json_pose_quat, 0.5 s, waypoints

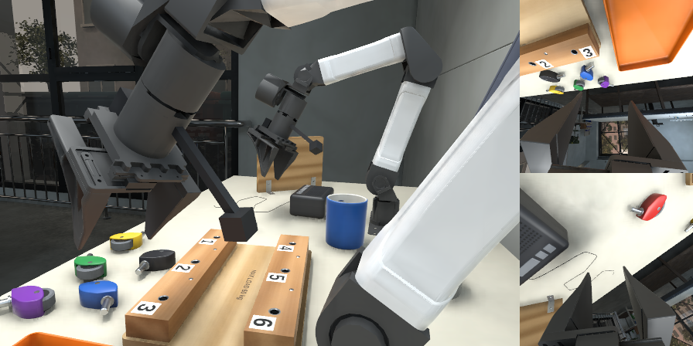R 332 -245 111, 45 10 -89, 34 90 28, 53. L 321 295 141, 64 -5 -77, 28 94 17, 75. Camera 75 564 265, 33 -93 -18, -94 -34 1
{"right": {"position": [0.332, -0.245, 0.111], "rotation": [0.213, 0.204, 0.950, 0.100], "gripper": 0.053}, "left": {"position": [0.321, 0.295, 0.141], "rotation": [0.338, 0.165, 0.926, 0.031], "gripper": 0.075}}

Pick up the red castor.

{"right": {"position": [0.333, -0.191, 0.100], "rotation": [0.200, -0.065, 0.974, 0.088], "gripper": 0.042}}
